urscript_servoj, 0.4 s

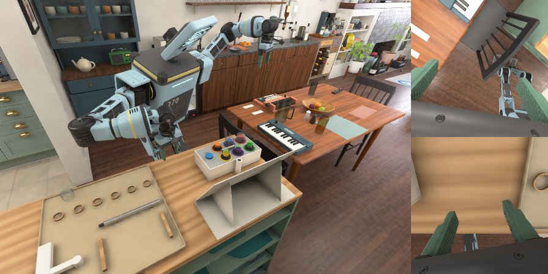R joints 97 77 -74 135 90 -94 69, 338 -326 124, 1 0 -100, -20 -98 0, 63. L joints 3 129 31 87 127 -100 16, 425 440 389, 0 0 -100, 0 -100 0, 110. Torso joints 464. Base. Camera 899 -830 756, -47 66 -58, 81 59 1
servoj([1.6846, 1.3361, -1.2972, 2.3509, 1.5709, -1.6458, 1.2085]) # right
rq_move(109) # right
servoj([0.0438, 2.2490, 0.5347, 1.5143, 2.2204, -1.7395, 0.2843]) # left
rq_move(0) # left
set_torso([0.464])
set_base([0.000, 0.000, 0.0000])

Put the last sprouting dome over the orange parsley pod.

servoj([1.6916, 1.7033, -1.3595, 2.3832, 1.5832, -1.5438, 0.8923]) # right
servoj([0.0491, 2.2501, 0.5358, 1.5130, 2.2205, -1.7432, 0.2843]) # left
set_torso([0.463])
